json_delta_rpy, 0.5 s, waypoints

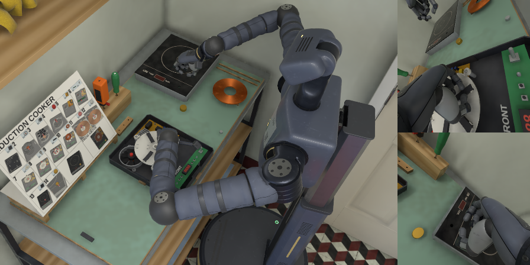R 494 -359 963, 0 0 -100, 99 -17 0, 7, tips 18 31 106, 18 63 108, 6 43 74, -10 40 66, -21 39 60. L 463 -37 876, 10 2 -100, -20 98 0, 3, tips 17 -34 106, 18 -60 108, 6 -45 63, -10 -43 56, -22 -42 51. Base. Camera 209 910 2253, 9 -61 -79, -96 -25 8

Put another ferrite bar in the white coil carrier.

{"right": {"position": {"x": -0.2, "y": 0.2, "z": 0.1}, "rotation": {"roll": -0.1, "pitch": 0.0, "yaw": -0.1}, "thumb": {"thumb_x": -0.8, "thumb_y": 0.9, "thumb_z": 0.0}, "index": {"index_x": 0.0, "index_y": -0.1, "index_z": -0.1}, "middle": {"middle_x": 0.0, "middle_y": 0.8, "middle_z": -0.5}, "ring": {"ring_x": 0.0, "ring_y": 0.1, "ring_z": 0.0}, "little": {"little_x": 0.2, "little_y": -0.1, "little_z": 0.0}}, "left": {"position": {"x": -0.9, "y": 3.9, "z": -0.5}, "rotation": {"roll": 0.1, "pitch": 0.0, "yaw": 0.3}, "grip": 0.07, "thumb": {"thumb_x": 0.1, "thumb_y": 2.3, "thumb_z": 0.4}, "index": {"index_x": 0.2, "index_y": -2.3, "index_z": -0.1}, "middle": {"middle_x": 0.0, "middle_y": 0.8, "middle_z": 0.8}, "ring": {"ring_x": -0.6, "ring_y": 0.9, "ring_z": 0.6}, "little": {"little_x": 0.3, "little_y": 0.0, "little_z": -0.1}}, "base": {"forward": -0.1, "left": 0.0, "turn_left": 0.0}}
